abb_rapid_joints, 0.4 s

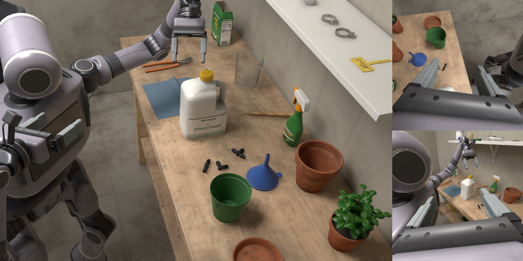R joints 71 31 -10 120 -62 77 -8, 286 -94 1346, -7 98 -16, 98 10 19, 94. L joints 81 70 -19 90 -62 115 -29, 364 389 1279, 33 -61 -72, -91 -41 -7, 78. Torso joints 394. Camera 858 -580 2001, -31 66 -69, 88 47 5
T_ROB_R: MoveAbsJ [71.4,30.7,-9.5,120.0,-61.9,77.0,-8.5], vmax, fine, tool0;
T_ROB_R: g_MoveTo 94.0;
T_ROB_L: MoveAbsJ [81.0,70.4,-19.5,90.0,-61.9,114.8,-28.6], vmax, fine, tool0;
T_ROB_L: g_MoveTo 78.0;
Set_torso [394.4];

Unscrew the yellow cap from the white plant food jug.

T_ROB_R: MoveAbsJ [71.9,30.8,-9.8,119.6,-61.7,76.9,-8.5], vmax, fine, tool0;
T_ROB_L: MoveAbsJ [111.4,77.1,-61.1,91.0,-70.8,115.4,-48.7], vmax, fine, tool0;
Set_torso [392.2];
